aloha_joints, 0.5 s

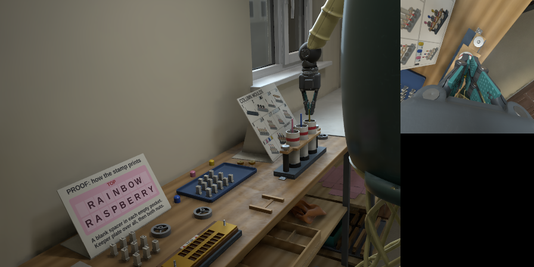R joints 132 34 -1 103 137 31 -110, 682 -482 199, 0 1 -100, -85 -52 0, 5. Torso joints 801. Camera -252 756 558, 78 -56 -27, -60 -79 -8
[2.301, 0.596, -0.024, 1.797, 2.388, 0.538, -1.920, 0.04, 0.801]

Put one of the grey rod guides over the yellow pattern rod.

[2.308, 0.596, -0.025, 1.802, 2.386, 0.539, -1.917, 0.15, 0.801]
